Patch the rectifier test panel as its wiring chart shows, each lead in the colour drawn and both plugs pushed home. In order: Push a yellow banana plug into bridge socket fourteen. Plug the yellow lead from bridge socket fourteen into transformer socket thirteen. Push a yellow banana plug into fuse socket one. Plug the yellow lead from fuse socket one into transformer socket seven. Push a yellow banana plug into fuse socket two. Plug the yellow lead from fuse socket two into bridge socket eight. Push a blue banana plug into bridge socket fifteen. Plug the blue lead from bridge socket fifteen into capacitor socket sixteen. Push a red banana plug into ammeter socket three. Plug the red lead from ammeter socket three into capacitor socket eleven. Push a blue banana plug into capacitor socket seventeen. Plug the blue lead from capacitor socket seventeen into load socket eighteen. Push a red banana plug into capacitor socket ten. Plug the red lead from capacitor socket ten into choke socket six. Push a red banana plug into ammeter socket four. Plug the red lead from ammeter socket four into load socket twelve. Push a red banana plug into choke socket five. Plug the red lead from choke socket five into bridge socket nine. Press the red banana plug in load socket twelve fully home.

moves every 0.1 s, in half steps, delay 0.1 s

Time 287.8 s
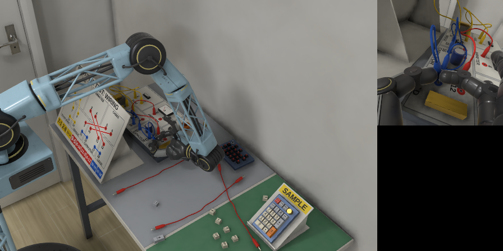C541 R471822603426526562560482578002t500483660i530593677m500509657r470593677e467703575

R503508505488504479500
R503508505481506468500t500521483m500478487
R499504502478508465500t500519487m500478486e453424539
R501502498477508463500
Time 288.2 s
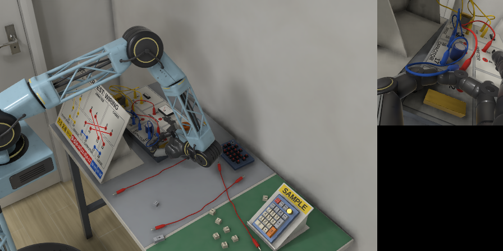C541 R471824604435544561559480578000t500487658i530594676m500504655r470594677e462693580

R499500502506498508500m500477486
Rt500519487
hold
R500496500t500520486m500476484
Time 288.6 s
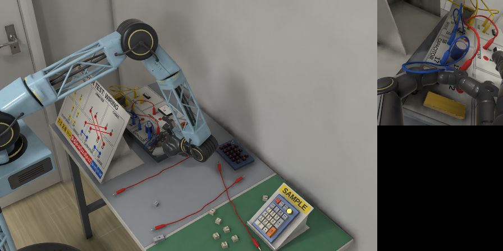C541 R472824604433541562559479578000t500487658i530594676m500504656r470594677e463695578

hold
hold
hold
hold
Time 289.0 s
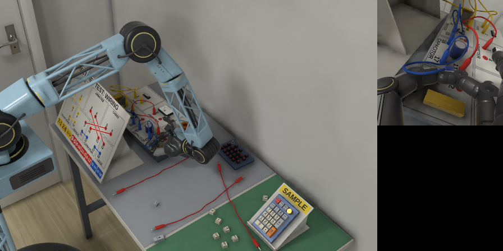C541 R471824604433540562559480578000t500487659i530594676m500504656r470594677e463695578

hold
hold
hold
hold
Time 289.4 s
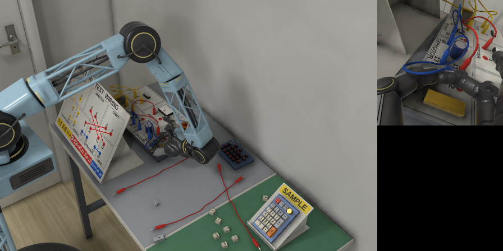C541 R471824604433540562559480578000t500487659i530594676m500504656r470594677e463695578

R503494499
R506486496498500499500i500501500m500476484r500501499
R510480489494502498500t500513490i500509496m500485490r500508496
R516482484491506495500t500501496i500520489m500502500r500519489
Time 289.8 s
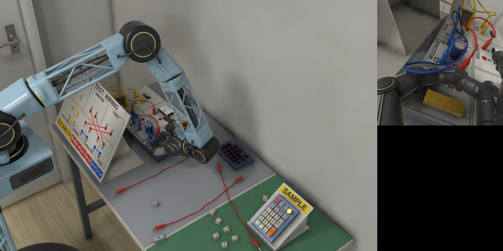C541 R472822603433541562559480578000t500487659i530595676m500504656r470595676e463693578

R518482483489508494500t500492499i500523486m500514504r500522487
R518480483487510494500t500491500i500519487m500516505r500516489
R513478485482514490500i500512490r500513490e473450512
R510472489477520486500t500496500i500507494m500506501r500509493e457432521
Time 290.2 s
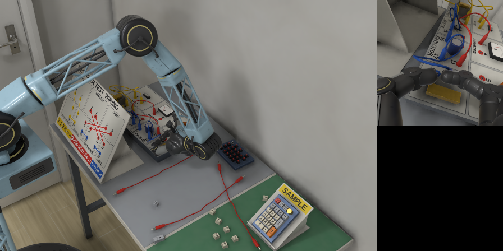C541 R476819600439549562564484575013t500480658i530619661m500517660r470617663e459685578

R504470495474524483500
R502470494474526483500
R503470492476528483500
R504470493477530482500
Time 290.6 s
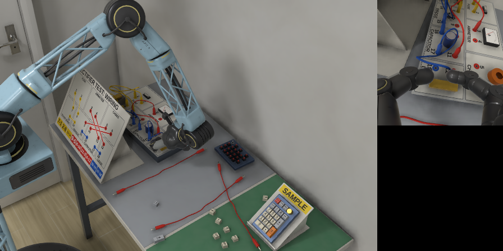C541 R477813598455565562574489566018t500478657i530625657m500520660r470625657e449669581

R504472495479530482500
R504472495480528483500e435436516
R501482496487518487500e456460513
R501492498494508494500
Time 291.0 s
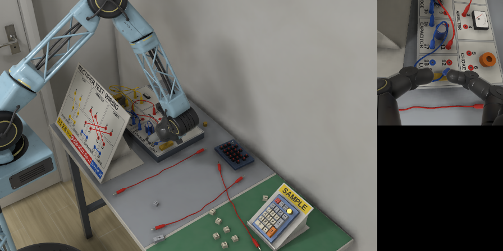C541 R478808597476577559585488551019t500478657i530625657m500520660r470625657e437657584

hold
hold
R499500502
hold
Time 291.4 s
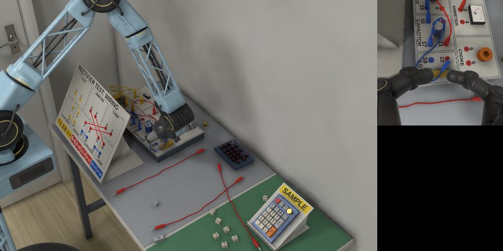C541 R478808597478578558586487550019t500478657i530625657m500520660r470625657e436656584

hold
R499500502
hold
hold
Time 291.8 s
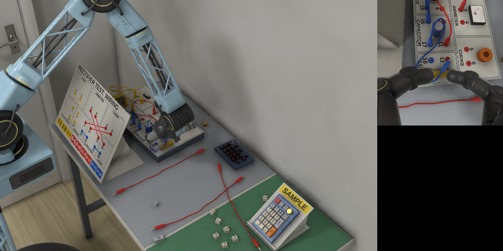C541 R478808597478578558586487550019t500478657i530625657m500520660r470625657e436657584

hold
R502496513494512500500
R504494525486526497500
R505500529482534496500
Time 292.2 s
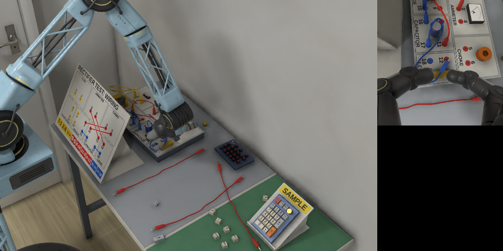C541 R479808600483581556589489543019t500478657i530625657m500520660r470625657e433654586

R503512522482534496500
R503524516485536495500e463494536
R500532513485536495500
R496534511485536493500
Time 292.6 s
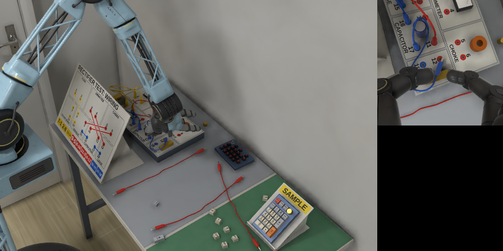C541 R480812603498587550597490521019t500478657i530625657m500520660r470625657e426653592

R498536512488536492500
R500534513491536490500
R499532510490534492500
R498520506494522494500
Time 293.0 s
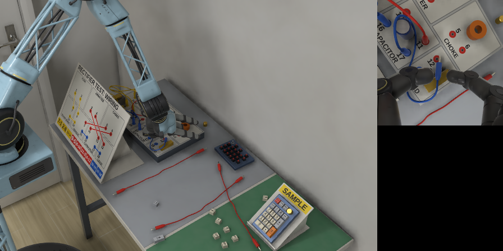C541 R480819605513590542599486498019t500478657i530625657m500520660r470625657e421654598

R497508501497510497500
hold
hold
hold
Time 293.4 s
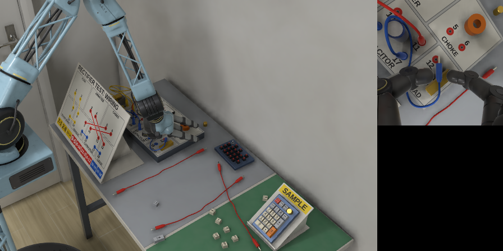C541 R480820605516590540599485494019t500478657i530625657m500520660r470625657e420655600

R501512498
R503522499
R503526499
R500520500
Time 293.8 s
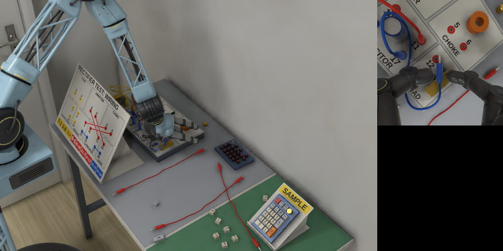C541 R480823605516590540599485494019t500478657i530625657m500520660r470625657e421658601

R499512497500502500500
hold
hold
Rt500502500m500499500
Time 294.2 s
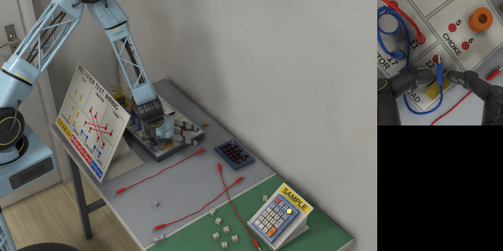C541 R480825605516590539599485493018t500478657i530625657m500520660r470625657e422659602

Rt500506500m500496500
hold
Rm500496500
Rt500503501m500496501
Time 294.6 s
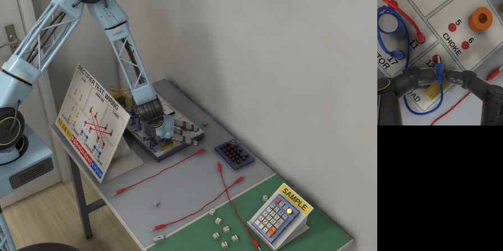C541 R480825605516590539599485493010t500483657i530625657m500516659r470625657e422659602

Rt500503501m500496501
Rt500503500m500496501
R500502500t500501499m500500501
Rt500506495i500497503m500490494r500498502
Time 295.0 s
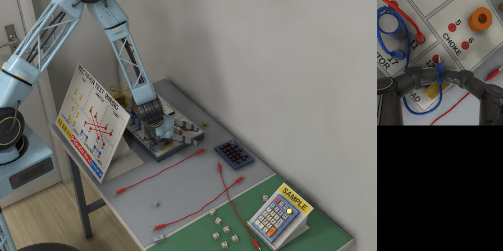C541 R480824605516590539599485493005t500485659i530625657m500513660r470625657e422659602

Rt500513491i500494505m500479486r500495504
Rt500518487i500493506m500472479r500491507
R500500500i500492506m500472480r500492506
R500498500t500518488i500492506m500473482r500492506
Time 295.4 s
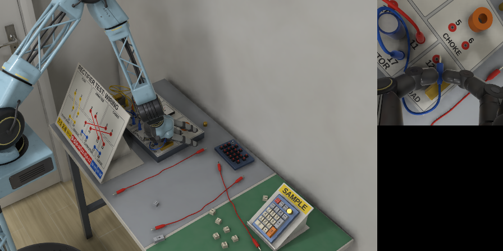C541 R480825605516590539599485493004t500485658i530618663m500513659r470616664e422659602

R500496500t500516489i500492506m500475484r500492505
R500496500t500513492i500492505m500480488r500492505
R500490500t500510494i500492505m500485492r500492505
R500484500t500509494i500492505m500486492r500492505
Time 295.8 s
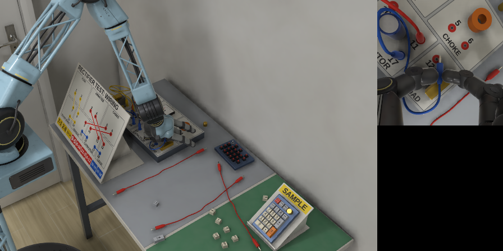C541 R480824605516590539599485493004t500485658i530607670m500513660r470607670e422658602

R500470500i500492505r500492505
R500464500i500492504r500491504
R502472501
Ri500496502r500496502
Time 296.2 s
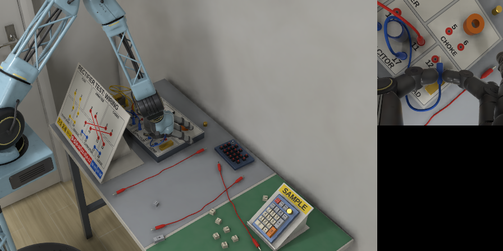C541 R480818605517590540599485493004t500485658i530598675m500513660r470596675e419653599

Ri500496501r500498501
R500500500
hold
hold
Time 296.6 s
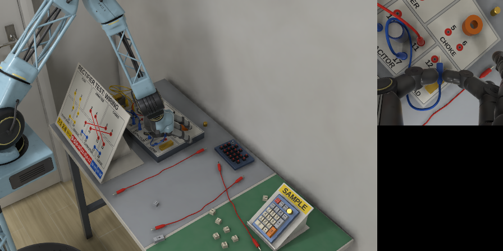C541 R480818605516590539599485493004t500485658i530594676m500513660r470594676e419653598

hold
hold
R499498497
hold
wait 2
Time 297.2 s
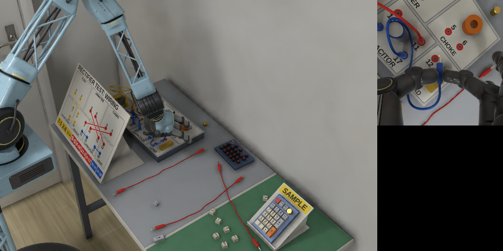C541 R480817605516590540599485493004t500485658i530594676m500513660r470594676e419652598

R499480502499510508500e487482489
R499458502496522518500e477462475
R499442504494530523500t500510494i500501500m500484491e470452471
R499442504494530523500t500512492m500481488e467458478
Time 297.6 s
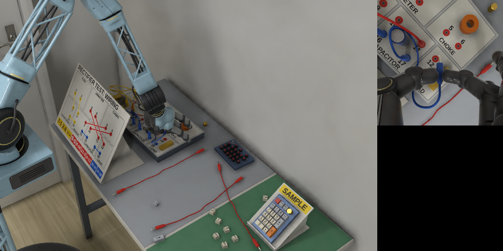C541 R480811605512592536598494481004t500485658i530594676m500513660r470594676e415647595

R499442504494530523500t500515490m500477485e455472502
R499440504492532525500t500517489m500475483e449480513
R496438505492532525500t500518487m500472480e449484514
R496438505492532523500t500519487m500471479e453484514
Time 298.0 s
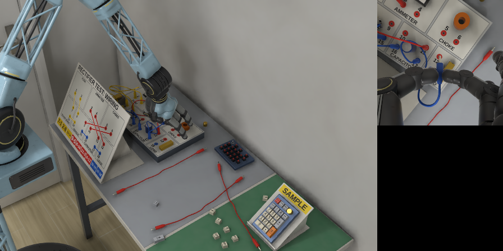C541 R479799606504595530591509460004t500485658i530595676m500513660r470594676e406642595

R496436505490532522500
R496434507489532521500
R496436507489532521500
R496436505489534521500
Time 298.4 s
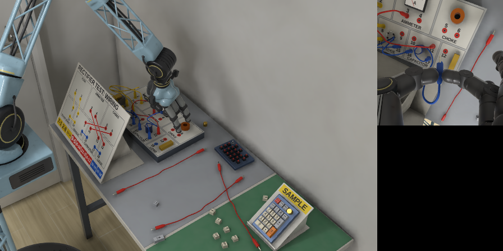C541 R478786607497597524578518440004t500485659i530595676m500513660r470594676e397639597

R496436505489534521500
R496436505487532521500e470504520
R496436505487532521500e472506520
R496438505485532518500
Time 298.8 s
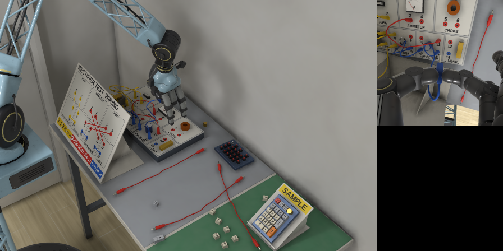C541 R477773607488598518559521422004t500485659i530595676m500513660r470594676e391639600

R496442505485532518500
R494450504485532520500
R495472503487532521500
R494496500488532523500
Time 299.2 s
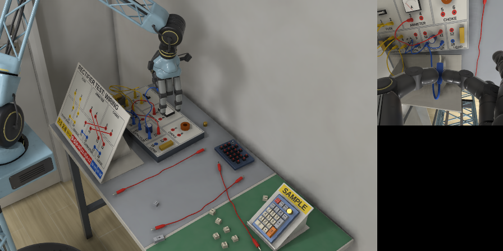C541 R476764608478597511534518408004t500485659i530595676m500513660r470594676e389640603

R495518496490530524500
R496534494491530527500
R494544492491530527500
R494546492491530527500e554556529
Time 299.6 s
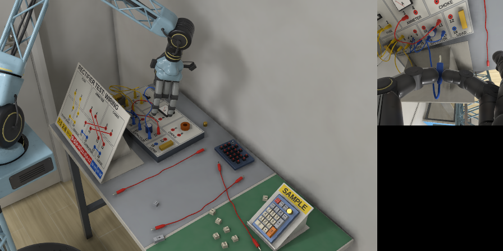C541 R475769607465593511513516402004t500485659i530595676m500513660r470594676e397648608

R492546493489528526500
R492546491489528526500
R494550492489526526500
R494556492489524526500
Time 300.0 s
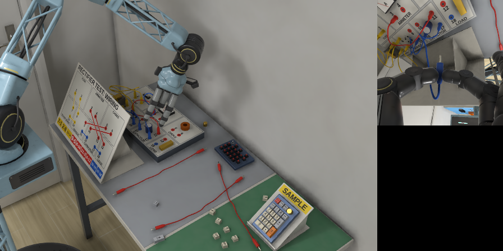C541 R473778606451587512491509401004t500485659i530595676m500513660r470594676e408660613

R492570493491518527500e559572518
R492586493494514525500e566582516
R494600492498510525500e572590512
R496604492501506523500e573592503
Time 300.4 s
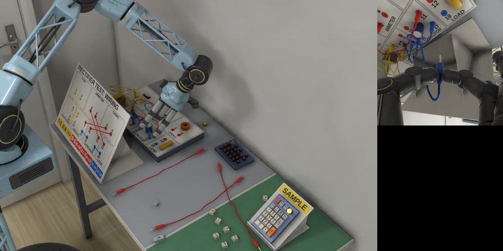C541 R471794604438577513480501402004t500485659i530595676m500513660r470594676e421676616

R494598492502504520500t500518488i500499501m500474482e561584501
R496588494502504513500t500516489m500476484r500499500e546572501
R497572497t500518488m500474482
R499562497t500519486m500471479
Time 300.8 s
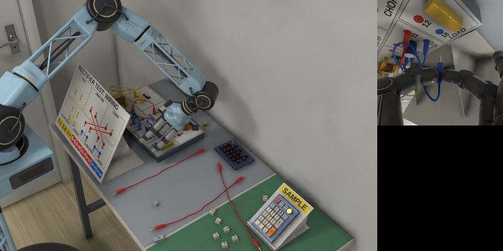C541 R470813603430570515478499402004t500485659i530594677m500513660r470593677e431691616

R500538500r500501500
Rm500472480
R500502500t500517488m500474482
Rt500514491i500497501m500479487r500496501
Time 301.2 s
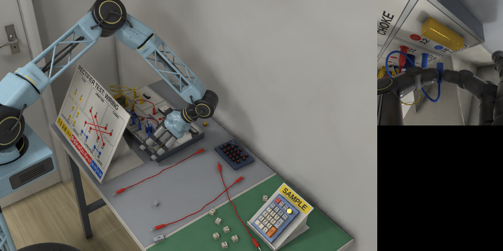C541 R470818603431570516478499403004t500485659i530594677m500513660r470594676e433694617

Rt500510493i500496501m500484491r500495502
Rt500509494i500498501m500486492r500498501
R502500501i500501500r500501500
R509504503497500495500
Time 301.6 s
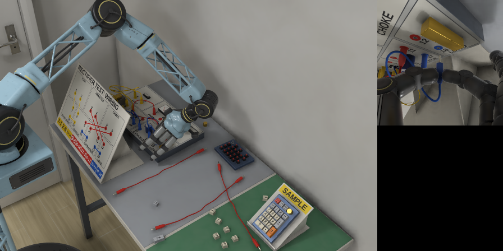C541 R470818603431571516478499403004t500485659i530592678m500513660r470591678e433694617

R514508503i500502499r500502499
R509510503497500495500
R506512500
R502512501499500497500
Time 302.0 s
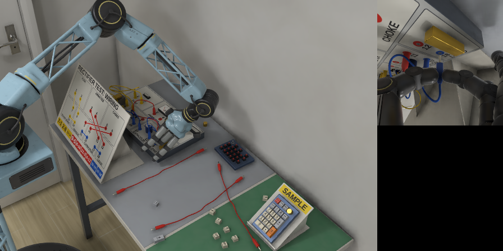C541 R472820604433573514478499403004t500485659i530593677m500513660r470593677e432695617

R500510500
hold
Rt500510494i500501499m500485491r500501500
Rt500512492m500481488
Rt500514491m500478486
Rt500516489m500475483
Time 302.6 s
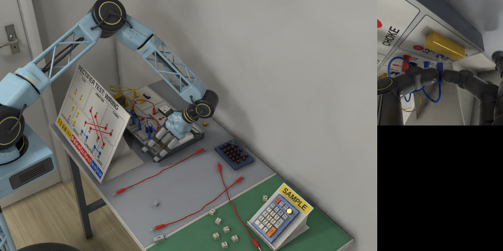C541 R473821604433573514478498403004t500485658i530594676m500513660r470594677e432696617

R500500500t500518487m500472480
R500496500t500519486m500471478
R498494499t500519487m500472480
R494492498t500515489i500497502m500476484r500497501
R494496500t500512492i500494503m500481488r500495502
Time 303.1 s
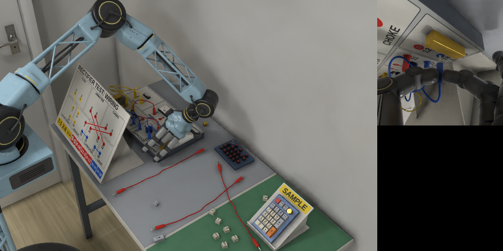C541 R472820604433573514478498403004t500485659i530594676m500513660r470594677e432695617

R496500501t500509494i500495502m500486492
R498504499i500499500r500499500
R498504499i500503499r500502499
R498506499
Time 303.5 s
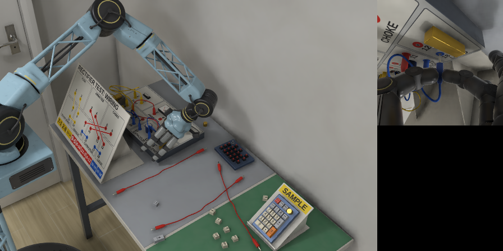C541 R472820604433573514478498403004t500485659i530590678m500513660r470590678e432695617

Re498510506
R500504500i500502499r500502499
hold
hold
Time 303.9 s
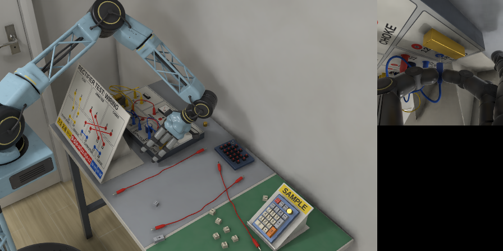C541 R471821604433573514478498403004t500485658i530594677m500513660r470593677e431696618

hold
R503506499
R504510499
R504514499
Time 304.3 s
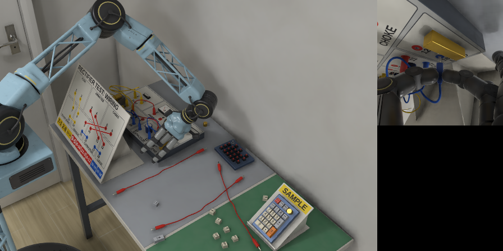C541 R472822604433573514478498403004t500485658i530594676m500513660r470594677e432697618

R502516501t500510493m500484490r500501500
R500518500t500512492m500481488
R500520500t500514491m500478486
R500522500t500516490m500476483
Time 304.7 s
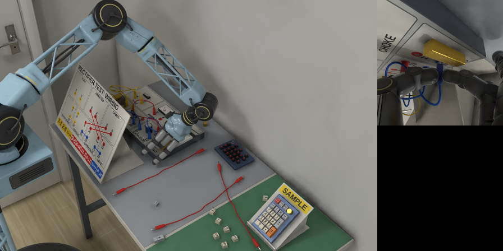C541 R472824604433573514478499403004t500485658i530594676m500513660r470595676e433699618

R500520500t500517488m500473481
R500514500t500519487m500471479
R500510500
hold
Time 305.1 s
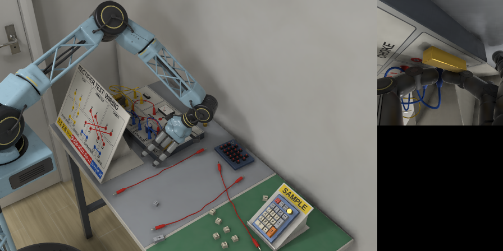C541 R472826604433573514477498403003t500486658i530594676m500512660r470595676e434700618

hold
R500508500t500510494m500484491
R500506500t500500499m500499500
R500504500t500499500m500501500
R500500500m500501500
hold
R503496499t500499500
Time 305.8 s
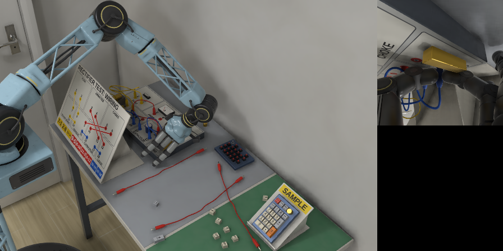C541 R472826604434573514477498403004t500485658i530594676m500513660r470595676e433699618

R514488496t500496500m500505500
R527476494t500493500i500511494m500509500r500511494
R534464492i500519489m500510500r500517491
R532452492i500520488m500504501r500520488e508486488
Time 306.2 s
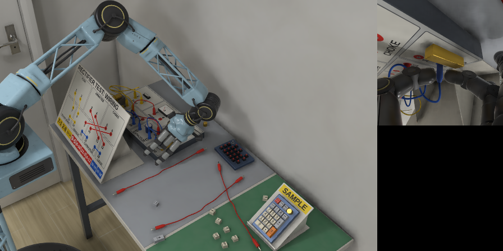C541 R476822603433573514477498403017t500479658i530604671m500520660r470604672e435698616

R532438492i500518488r500516489
R529432495i500512491m500498500r500513490
R520452496i500508494r500509493
R507480498
